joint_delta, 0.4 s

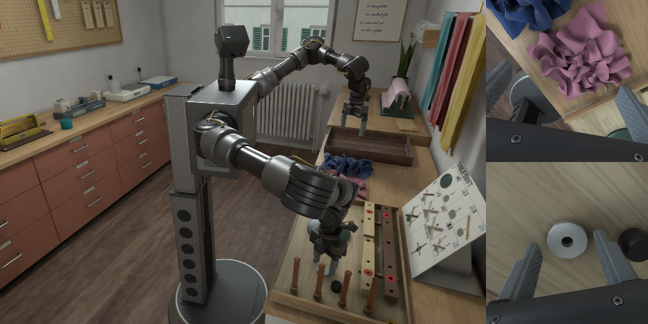R joints 94 43 -119 114 -64 -8 113, 447 -305 40, 0 0 -100, 72 -70 0, 56. L joints 126 36 -130 94 -72 27 0, 551 350 271, 0 0 -100, 61 -79 0, 110. Torso joints 740. Base. Camera 353 -1089 789, -19 87 -45, 98 22 0

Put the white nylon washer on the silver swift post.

R493495485490518493494500 L499500500500501499500500 T501 B500500500
